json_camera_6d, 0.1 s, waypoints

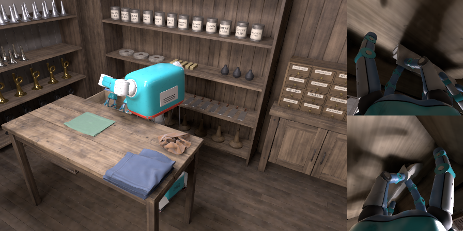R -408 -24 2162, -28 96 4, -58 -14 -80, 1, tips 0 -8 120, 75 0 122, 0 6 120, -76 0 122. L -558 -72 2230, -29 96 4, 57 14 81, 2, tips 0 6 120, 75 0 122, 0 -9 121, -76 0 122. Base. Camera 1774, 3 -86 -50
{"right": {"position": [-0.408, -0.024, 2.162], "rotation": [0.761, 0.249, -0.599, -0.582, -0.143, -0.800], "gripper": 0.001, "thumb": [0.000, -0.008, 0.120], "index": [0.075, 0.000, 0.122], "middle": [0.000, 0.006, 0.120], "ring": [-0.076, 0.000, 0.122]}, "left": {"position": [-0.558, -0.072, 2.230], "rotation": [-0.767, -0.253, 0.590, 0.574, 0.142, 0.806], "gripper": 0.002, "thumb": [0.000, 0.006, 0.120], "index": [0.075, 0.000, 0.122], "middle": [0.000, -0.009, 0.121], "ring": [-0.076, 0.000, 0.122]}, "base": [0.000, 0.000, 0.000]}

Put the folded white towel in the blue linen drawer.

{"right": {"position": [-0.399, -0.014, 2.185], "rotation": [0.765, 0.254, -0.592, -0.585, -0.111, -0.803], "gripper": 0.000, "thumb": [0.000, 0.010, 0.107], "index": [0.075, 0.000, 0.122], "middle": [0.000, -0.020, 0.097], "ring": [-0.076, 0.000, 0.122]}, "left": {"position": [-0.554, -0.062, 2.253], "rotation": [-0.763, -0.258, 0.592, 0.585, 0.113, 0.803], "gripper": 0.000, "thumb": [0.000, -0.014, 0.105], "index": [0.077, 0.000, 0.122], "middle": [0.000, 0.021, 0.096], "ring": [-0.076, 0.000, 0.122]}, "base": [0.000, 0.000, 0.000]}
